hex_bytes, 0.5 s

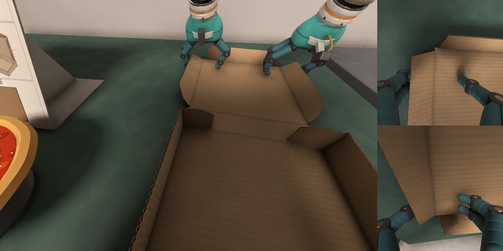R 281 194 377, 1 93 36, -98 -6 18, 67, tips 0 -44 140, 12 40 142, -12 40 142. L 52 196 422, 14 93 33, 97 -6 -22, 67, tips 0 42 141, 12 -44 142, -12 -40 142. Base. Head 0 50. Camera 216, 0 76 64, 100 0 0

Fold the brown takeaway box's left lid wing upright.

7FC8A2859A6780B80380D8008208018008008008008008007FD89C859A687FF7F87F48008008008008327F88008037F3800800800800800
